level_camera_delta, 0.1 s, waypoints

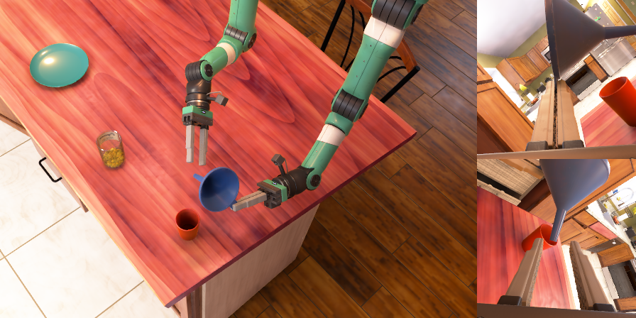R -41 1181 704, 1 34 -94, -68 -69 -25, 36. L 65 1189 575, -83 -24 -50, -54 58 61, 2. Base. Camera 1355, 5 86 51, 100 -6 0

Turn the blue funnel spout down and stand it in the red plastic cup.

R481515512508501521500 L489487492487499485502 B500500500
